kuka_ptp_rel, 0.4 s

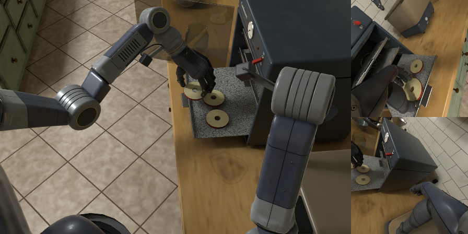R joints 35 66 -27 99 37 -116 15, 526 -273 281, 0 0 -100, 100 0 0, 96, tips 15 -12 123, 21 106 124, 4 106 125, -13 107 122, -28 104 102. L joints -5 57 -1 54 35 -91 -70, 629 50 101, 13 1 -99, -18 98 -2, 58, tips 15 -9 124, 21 -80 126, 4 -83 126, -12 -76 122, -27 -78 109. Torso joints 656. Camera 83 -352 807, 47 41 -78, 65 -76 -1

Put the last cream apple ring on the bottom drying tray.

L: PTP_REL {A1 -0.68, A2 4.29, A3 0.53, A4 -10.62, A5 -6.52, A6 13.70, A7 10.37}
L: GRIP(42.9)
